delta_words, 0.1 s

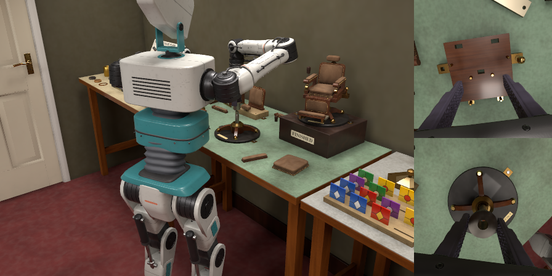R 119 587 1766, -1 100 0, -41 0 -91, 52. L -141 676 2100, 0 100 0, -77 0 -63, 76. Base. Camera 753, -1 40 92, 100 4 0

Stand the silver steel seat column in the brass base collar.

R right 2 down 1 near 1 close 10 L right 0 B500500500
